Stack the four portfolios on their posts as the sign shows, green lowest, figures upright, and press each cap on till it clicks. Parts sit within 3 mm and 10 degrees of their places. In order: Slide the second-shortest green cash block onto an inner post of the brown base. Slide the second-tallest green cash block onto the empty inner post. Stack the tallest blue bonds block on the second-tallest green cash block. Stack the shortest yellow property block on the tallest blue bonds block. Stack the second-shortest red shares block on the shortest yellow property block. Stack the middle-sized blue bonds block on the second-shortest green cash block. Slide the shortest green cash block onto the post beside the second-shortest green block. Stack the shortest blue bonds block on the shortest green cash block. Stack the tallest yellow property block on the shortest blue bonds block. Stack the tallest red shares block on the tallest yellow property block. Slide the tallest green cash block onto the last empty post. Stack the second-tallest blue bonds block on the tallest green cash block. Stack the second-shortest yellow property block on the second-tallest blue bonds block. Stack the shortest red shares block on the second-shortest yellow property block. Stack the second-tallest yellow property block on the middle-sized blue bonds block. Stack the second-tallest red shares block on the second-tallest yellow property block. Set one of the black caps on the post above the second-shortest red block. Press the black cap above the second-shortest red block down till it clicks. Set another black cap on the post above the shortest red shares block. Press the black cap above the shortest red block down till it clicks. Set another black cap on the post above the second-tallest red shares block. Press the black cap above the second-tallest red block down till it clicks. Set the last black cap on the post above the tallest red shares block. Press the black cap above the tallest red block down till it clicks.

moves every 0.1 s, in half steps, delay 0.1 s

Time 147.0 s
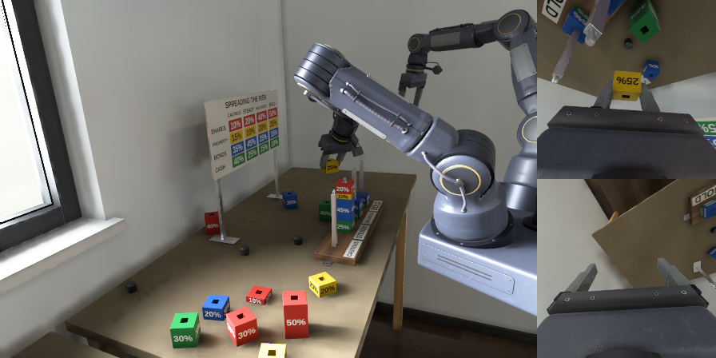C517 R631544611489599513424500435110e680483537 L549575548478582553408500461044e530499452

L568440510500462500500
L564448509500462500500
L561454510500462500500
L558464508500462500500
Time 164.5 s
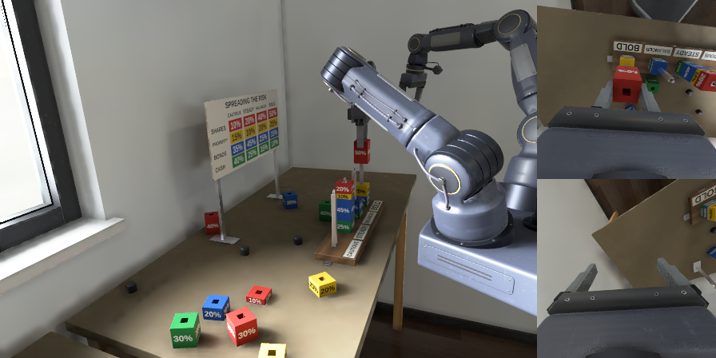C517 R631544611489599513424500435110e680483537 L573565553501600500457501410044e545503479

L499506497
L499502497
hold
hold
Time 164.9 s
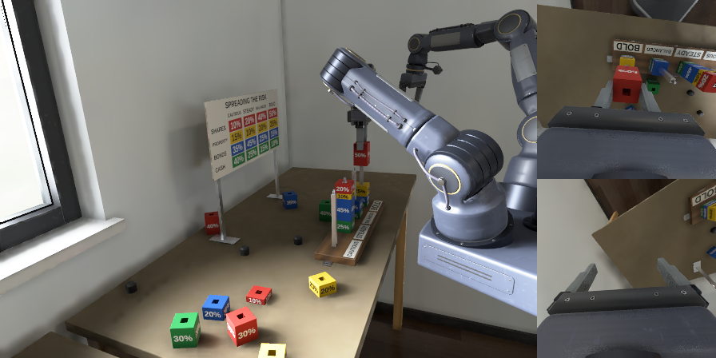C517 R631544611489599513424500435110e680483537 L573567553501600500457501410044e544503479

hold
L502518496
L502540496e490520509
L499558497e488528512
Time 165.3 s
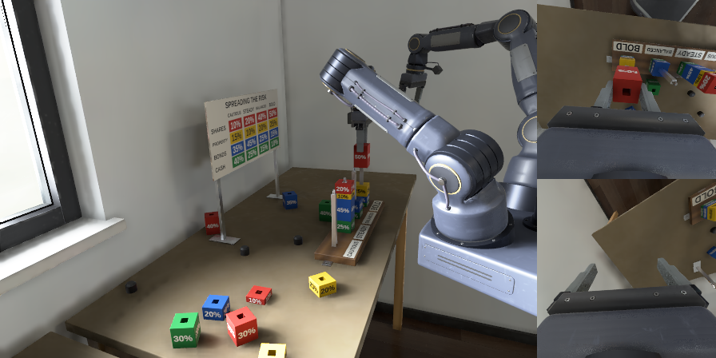C517 R631544611489599513424500435110e680483537 L573570553500600501457501410044e544503479

L499562497e490528513
L499556497e492524512
L501542498500500500519e493520510
L502524496
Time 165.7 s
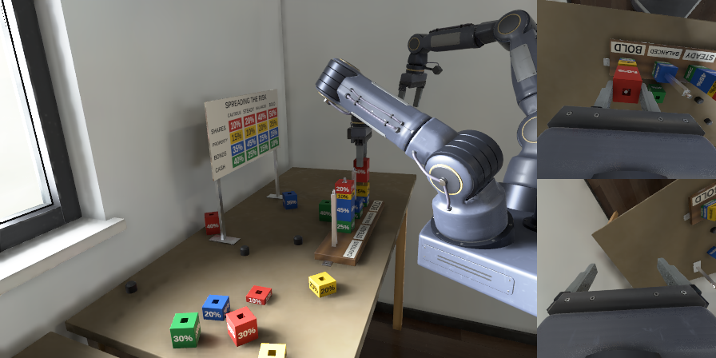C517 R631544611489599513424500435110e680483537 L573583553501600500457500410044e541510482

hold
hold
hold
hold
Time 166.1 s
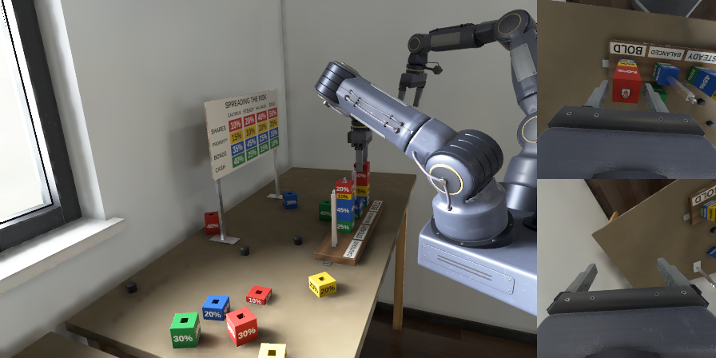C517 R631544611489599513424500435110e680483537 L573584553501600500457500410063e541510482

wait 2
L498472499503490503500
L493448501503478508500
L486444502502470510500
L481458504504466511500
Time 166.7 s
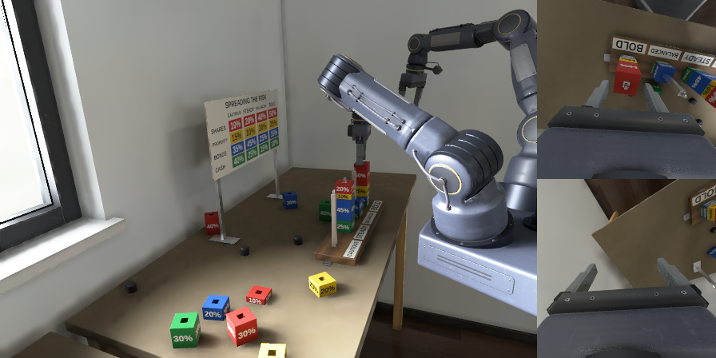C517 R631544611489599513424500435110e680483537 L572577553497600501467500406063e543506481

L476472505504464511500
L472482505503462512500
L471490507501464513500e513500510
L468496508501464513500
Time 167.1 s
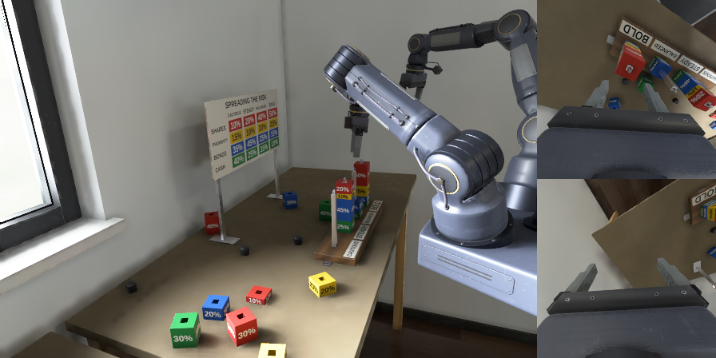C517 R631544611489599513424500435110e680483537 L567572555488599501493500400063e547502481

L466504507499464513500
L465506504499462513500
L468508503499462513500
L468512499499462513500
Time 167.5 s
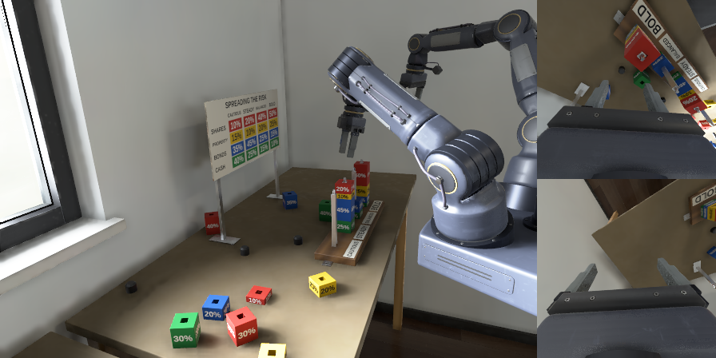C517 R631544611489599513424500435110e680483537 L559573556479598496521500402063e550503484

L469516495497464512500
L469518491495464511500
L472522485495464511500e503522519
L471524481495464511500
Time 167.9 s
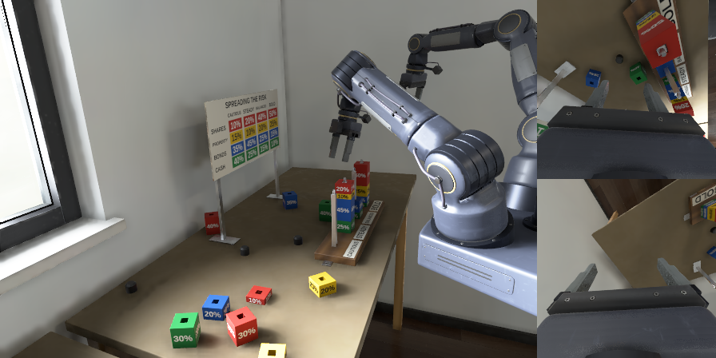C517 R631544611489599513424500435110e680483537 L553576555474595486547500412063e552505488

L473530477493462510500
L475532473493464510500
L477536468491464509500
L477536463491462509500
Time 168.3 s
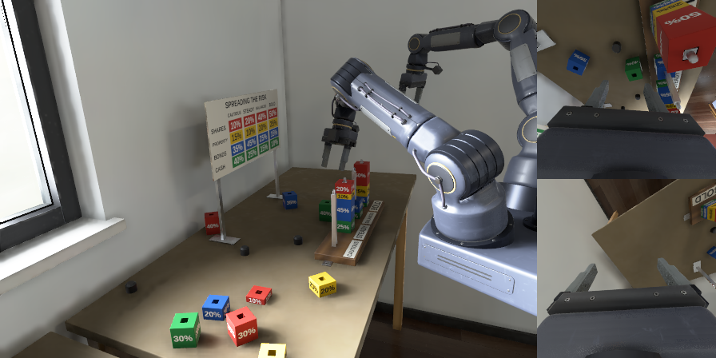C517 R631544611489599513424500435110e680483537 L547584550472592472572500430063e552510491

L478540460490462509500
L480542456490464507500
L484540458491468505500e481528503
L487536461493472506500
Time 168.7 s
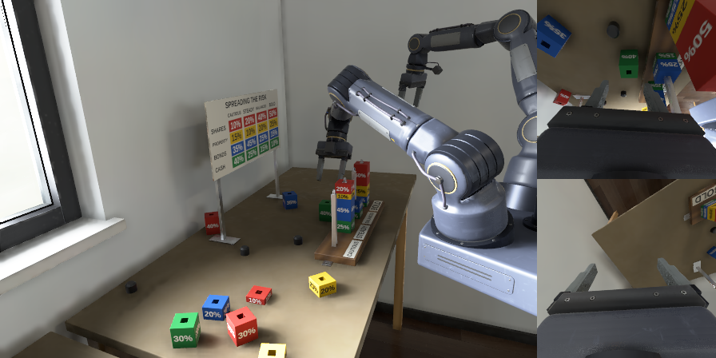C517 R631544611489599513424500435110e680483537 L543593541477588458587500452063e550515492

L493522475495482502500
L497508488497492501500
hold
hold
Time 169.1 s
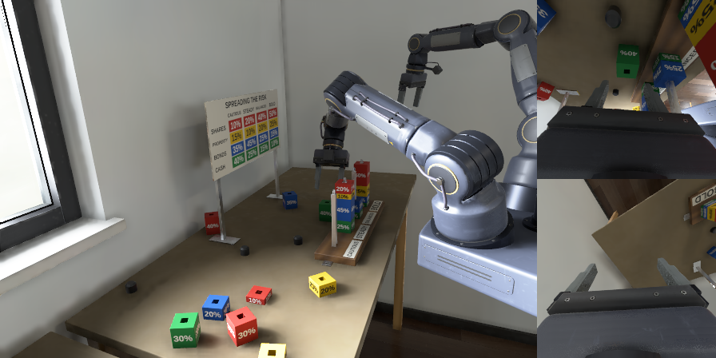C517 R631544611489599513424500435110e680484537 L542596538479586454591500459063e548517492

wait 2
L501518498
L501538498
L499550497
L499552497500500500491
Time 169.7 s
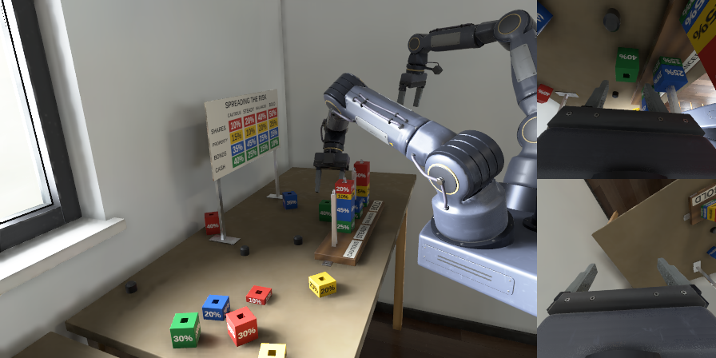C517 R631544611489599513424500435110e680484537 L542600538479586454591500459063e548519493

L499546497
L501536498
L501520498
L499506497
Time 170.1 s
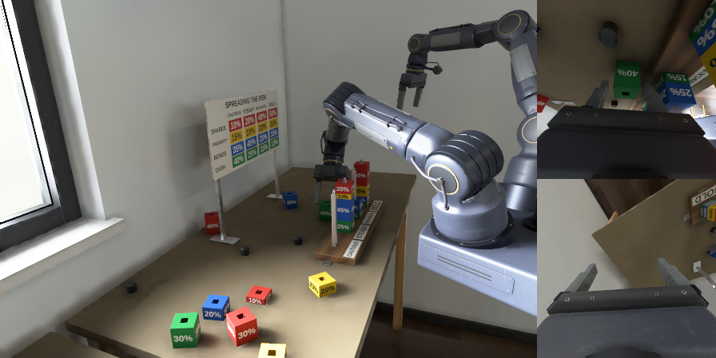C517 R631544611489599513424500435110e680484537 L542611538479586454591500459055e548525496

hold
L499498497503500499479
hold
L501498498500500500500
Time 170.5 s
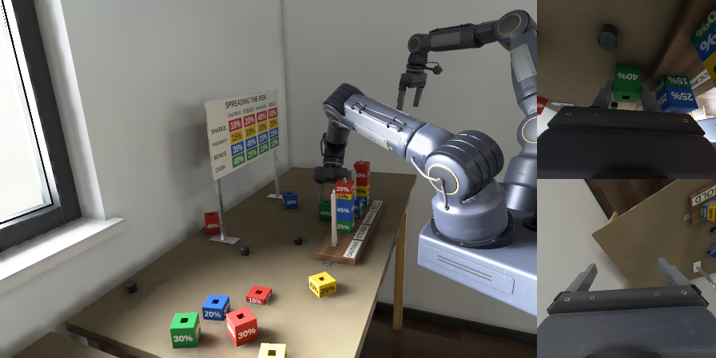C517 R631544611489599513424500435110e680484537 L542611538480587454591500459045e548524495

hold
hold
hold
L499466497e494490493
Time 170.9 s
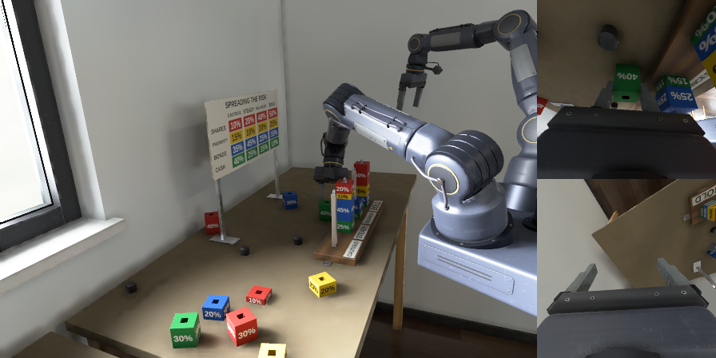C517 R631544611489599513424500435110e680484537 L542611538480587454591500459044e548524495

L499432497
L499406497
L502394496e521440483
L501384492500506500500e531426479
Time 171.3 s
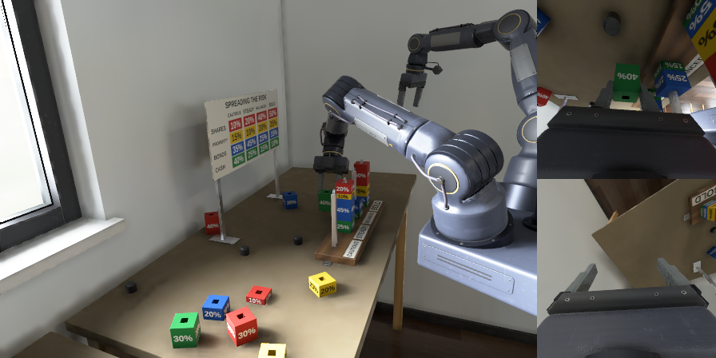C517 R631544611489599513424500435110e680483537 L541600538479587455591500459044e548518493

L499386482500512500500e531424470
L498396466500522500500e513428456
L493410456498530499500e504432443
L492430448498536499500e499438438
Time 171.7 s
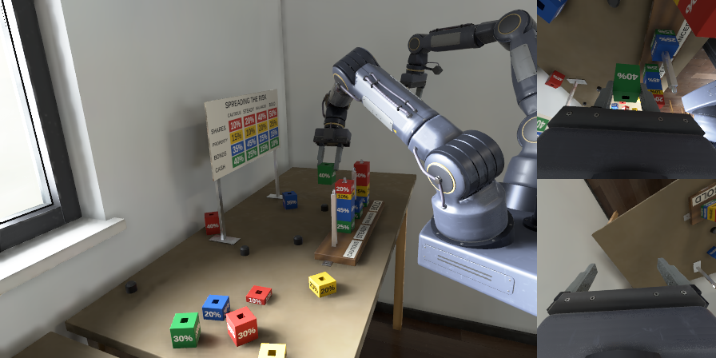C517 R631544611489599513424500435110e680483537 L542576535475587457587500451044e553501485

L494448445499538502500e496444435
L494464445499538502500
L495474447500538500500
L495482447500538500500
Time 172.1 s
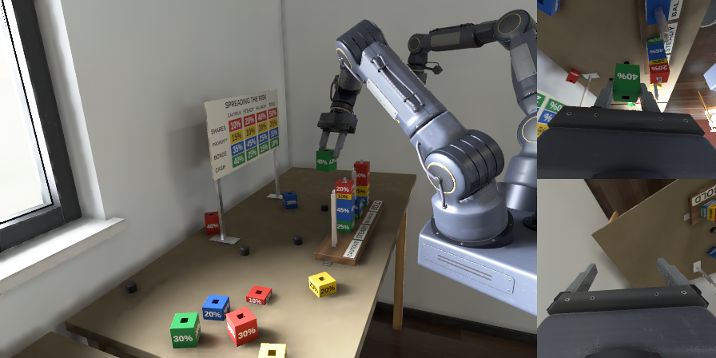C517 R631544611489599513424500435110e680483537 L540564523463586466568500426044e553486467

L495486447500538500500
L496492446498538499500
L496496446498538499500
L497498448500540500500
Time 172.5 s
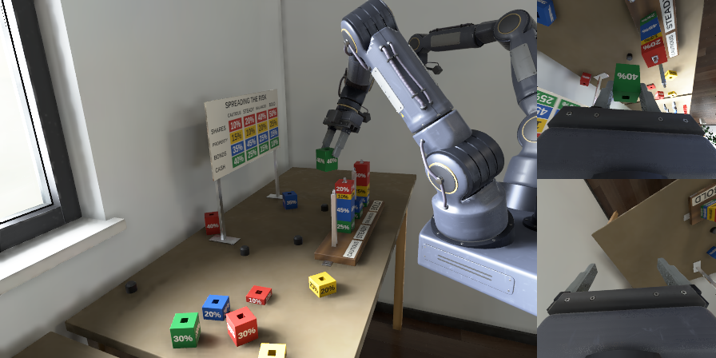C517 R631544611489599513424500435110e680483537 L539562513456586476547500412044e553481456

L497500448500538500500
L497502448500538500500
L499504449500538500500
L499504447500538500500
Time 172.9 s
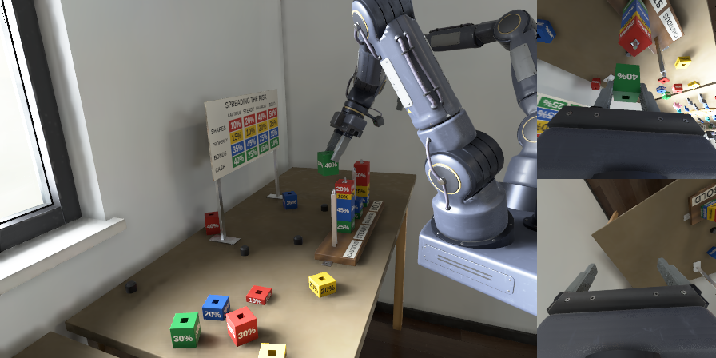C517 R631544611489599513424500435110e680483537 L539562502450586490520500402044e555475440

L499502447500538500500
L499502449500538500500
L499504449500538500500
L499504447498538499500
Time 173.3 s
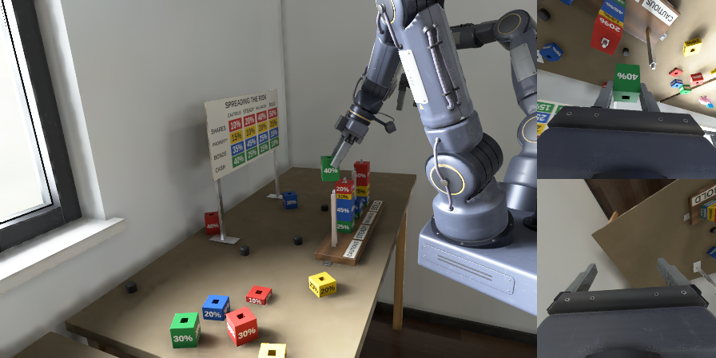C517 R631544611489599513424500435110e680483537 L538563492449586505491500400044e563471422

L499502449498538499500
L501502454500534500500
L500502461502528501500
L501500474500518500500
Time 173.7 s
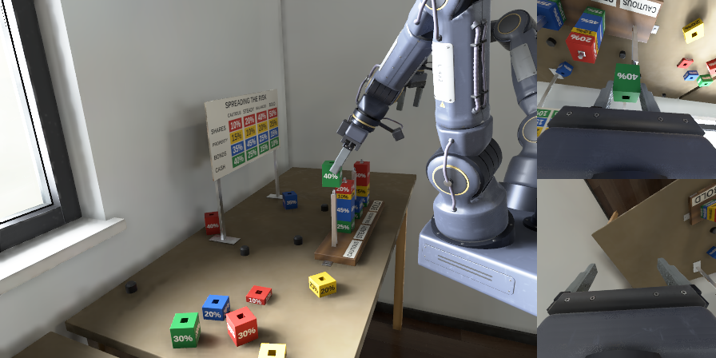C517 R631544611489599513424500435110e680484537 L538564480453586519462500408044e579471403

L500498489
L500500496498502499500
hold
L501498498
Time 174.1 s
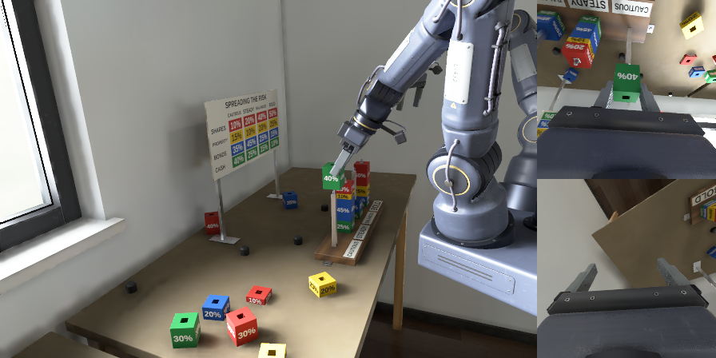C517 R631544611489599513424500435110e680484537 L538564478455587522456500410044e580471401

hold
L501498498
hold
L501502498502500501500
L501506498
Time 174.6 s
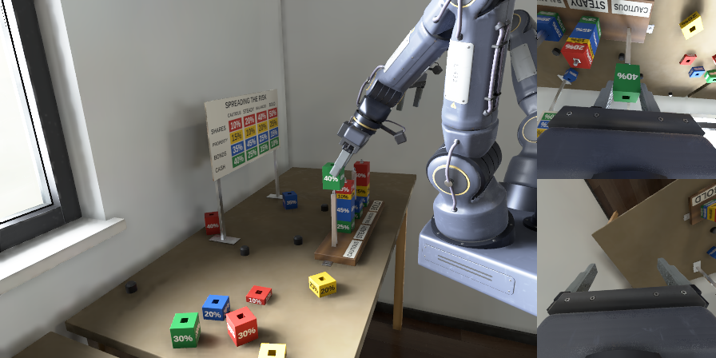C517 R631544611489599513424500435110e680484537 L538564478455586522456500410044e580471401

L502508496
L502510496
L501510498
L501510498
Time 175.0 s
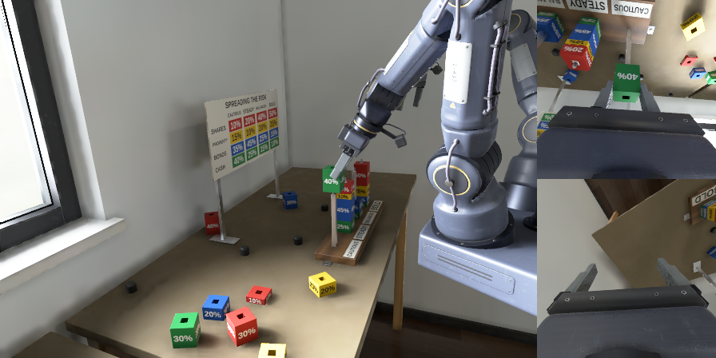C517 R631544611489599513424500435110e680484537 L538567478455586522456500410044e579471402

L501510498
L501510498
L501510498
L501510498
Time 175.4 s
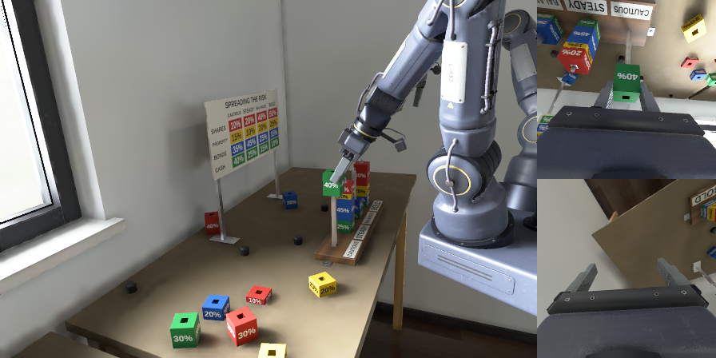C517 R631544611489599513424500435110e680484537 L538569478455586522456500410044e578471404

L501508498
hold
hold
hold
L501522498
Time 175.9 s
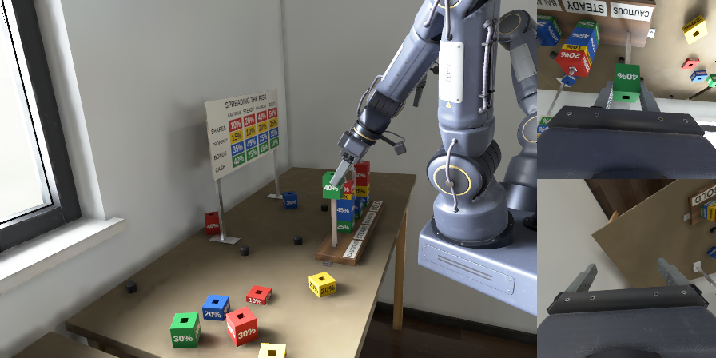C517 R631544611489599513424500435110e680484537 L538570478455586522456500410044e577471405

L501548498
L501566498
L501570498
L502576496
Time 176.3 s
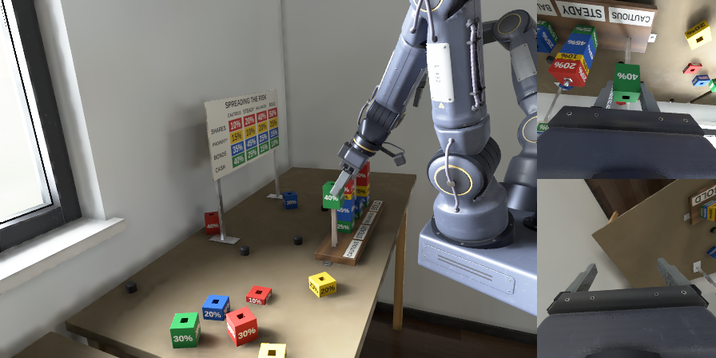C517 R631544611489599513424500435110e680484537 L538581478455586522456500410044e565471416

L501576498
L501576498e408544584
L501572498e408556579
L501562498e421558565
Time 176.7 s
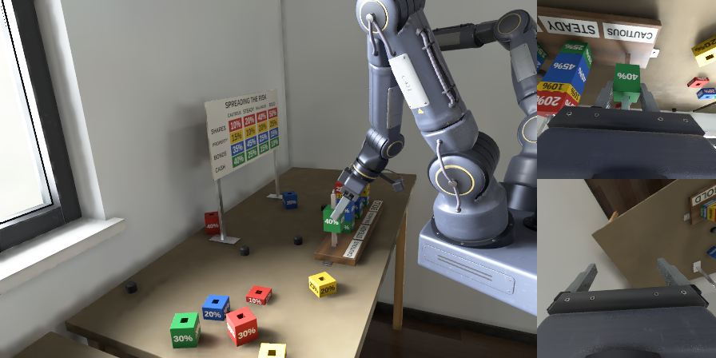C517 R631544611489599513424500435110e680483537 L538598478455586522456500410044e546480434

L501548498501502503519e443552549
L503528499e467532529
L503508499500500500500e489512510
hold
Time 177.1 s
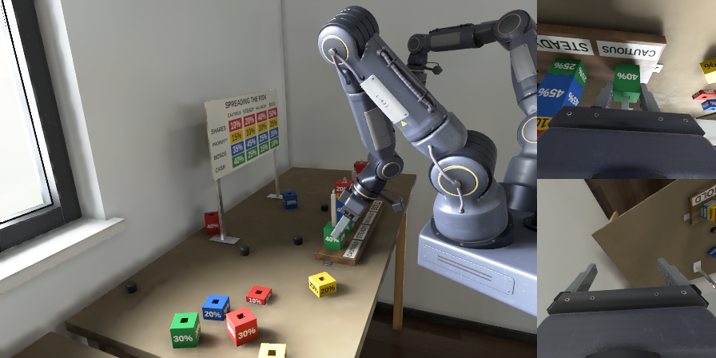C517 R631544611489599513424500435110e680484537 L538607478454586523456500410051e538487440

hold
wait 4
L502500501
hold
hold
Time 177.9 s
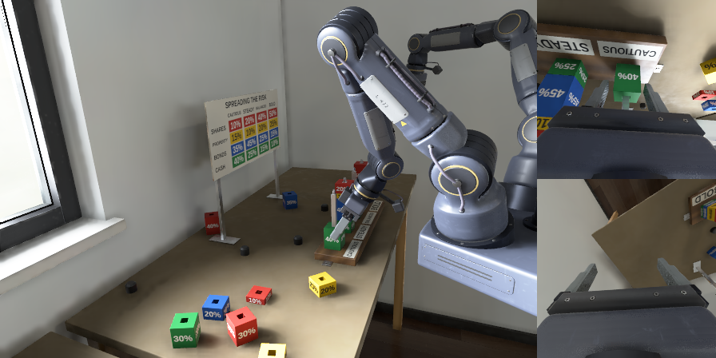C517 R631544611489599513424500435110e680483537 L539606478454586522456500410063e538487440

hold
L499466497
L499432497
L502406496
